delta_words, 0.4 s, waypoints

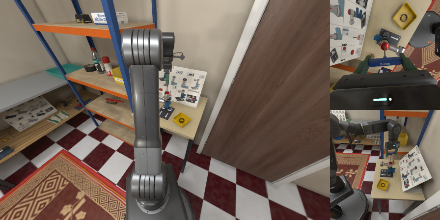R 13 343 689, -1 100 0, 0 0 -100, 79. Base. Camera 624, 0 67 74, 100 0 0

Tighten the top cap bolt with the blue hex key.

R right 1 down 3 away 1 cw 5 tipright 1 close 10 B500500500
